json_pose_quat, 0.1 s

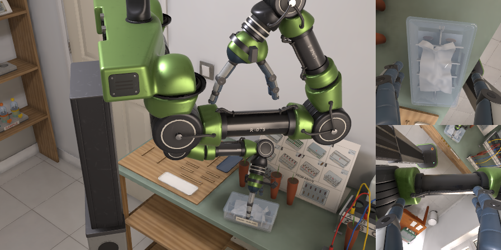R 245 -237 1645, 0 0 -100, 100 0 0, 126, tips 0 -75 146, 12 74 147, -12 74 147. L 458 138 927, 1 -1 -100, -58 -82 0, 126, tips 0 75 145, 12 -74 146, -12 -74 147. Base. Camera -68 -1083 2128, 17 83 -54, 98 -21 0
{"right": {"position": [0.245, -0.237, 1.645], "rotation": [0.001, -0.707, -0.707, 0.001], "gripper": 0.126, "thumb": [0.000, -0.075, 0.146], "index": [0.012, 0.074, 0.147], "middle": [-0.012, 0.074, 0.147]}, "left": {"position": [0.458, 0.138, 0.927], "rotation": [0.002, 0.953, -0.303, 0.004], "gripper": 0.126, "thumb": [0.000, 0.075, 0.145], "index": [0.012, -0.074, 0.146], "middle": [-0.012, -0.074, 0.147]}, "base": [0.000, 0.000, 0.000]}

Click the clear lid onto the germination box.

{"right": {"position": [0.244, -0.237, 1.645]}, "left": {"position": [0.450, 0.132, 0.983], "rotation": [-0.003, 0.957, -0.290, 0.021], "thumb": [0.000, 0.075, 0.146]}}
